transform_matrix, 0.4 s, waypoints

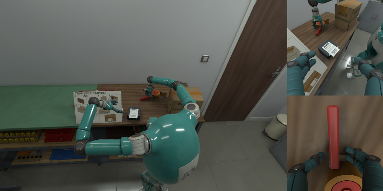R 598 -282 33, 0 1 -100, 98 -18 -1, 54, tips 0 -36 145, 12 35 147, -12 35 147. L 420 161 261, -1 -77 -64, -100 1 0, 99, tips 0 59 146, 12 -57 147, -12 -57 147. Base. Camera -372 500 1135, 61 -44 -66, -56 -83 4
right matrix: 0.179 0.984 -0.004 0.598 0.984 -0.179 0.014 -0.282 0.014 -0.006 -1.000 0.033; gripper: 0.054; thumb: 0.000 -0.036 0.145; index: 0.012 0.035 0.147; middle: -0.012 0.035 0.147
left matrix: -0.001 -1.000 -0.007 0.420 -0.640 0.006 -0.769 0.161 0.769 0.004 -0.640 0.261; gripper: 0.099; thumb: 0.000 0.059 0.146; index: 0.012 -0.057 0.147; middle: -0.012 -0.057 0.147
base: 0.000 0.000 0.000

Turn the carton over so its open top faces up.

right matrix: 0.164 0.986 0.015 0.575 0.969 -0.164 0.184 -0.269 0.184 -0.016 -0.983 0.158
left matrix: -0.035 -0.998 -0.057 0.493 -0.641 0.066 -0.764 0.225 0.766 0.010 -0.642 0.286; index: 0.012 -0.058 0.147; middle: -0.012 -0.058 0.147
